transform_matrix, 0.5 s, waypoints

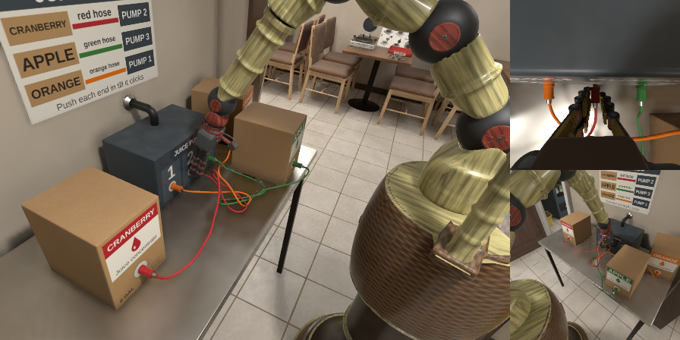R 698 237 71, 27 10 -96, 34 -94 0, 18. Base. Camera 36 769 686, 51 -64 -58, -74 -67 9
matrix: 0.902 0.337 0.269 0.698 0.323 -0.942 0.096 0.237 0.286 0.001 -0.958 0.071; gripper: 0.018
base: 0.000 0.000 0.000

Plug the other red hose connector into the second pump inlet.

matrix: 0.907 0.322 0.270 0.710 0.311 -0.947 0.086 0.241 0.284 0.006 -0.959 0.070; gripper: 0.000
